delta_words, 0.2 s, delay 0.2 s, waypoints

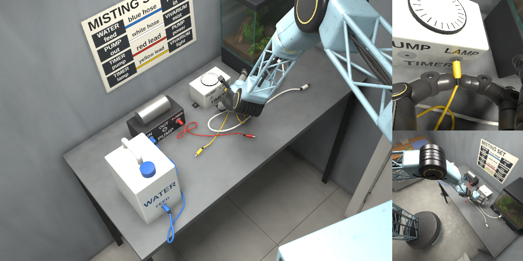R 46 1070 1041, -17 62 77, 79 -38 48, 3, tips 0 -15 157, 30 95 176, 0 12 159, -30 96 176. Camera 1106, -6 78 63, 100 8 0

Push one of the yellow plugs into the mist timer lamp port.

R left 11 away 14 tipaway 0 close 3t500515491i500501500m500478487r500500500
